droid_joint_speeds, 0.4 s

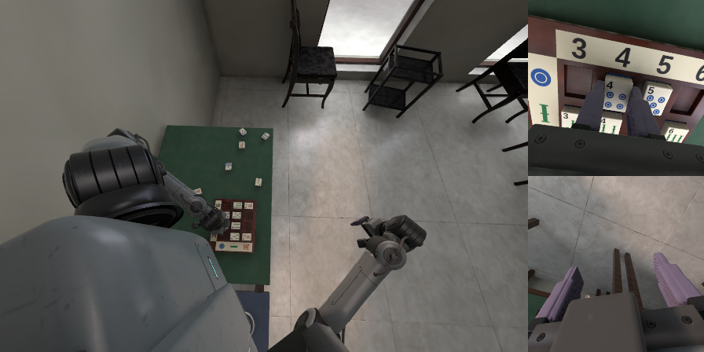R joints 21 -5 -14 84 1 -105 13, 535 -119 218, 0 0 -100, 0 -100 0, 94. L joints -26 54 -55 119 -6 -61 43, 63 224 45, 0 0 -100, 54 84 0, 31. Torso joints 621. Base. Head 59 69. Camera 189 48 928, 19 31 -93, 86 -51 0

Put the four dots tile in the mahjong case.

[0.00, 0.00, 0.00, 0.00, 0.00, 0.00, 0.00, 0.00, 0.01, -0.02, -0.01, -0.03, 0.01, 0.02, -0.01, 0.51, 0.000, 0.000, 0.000, 0.000, 0.00, 0.00]
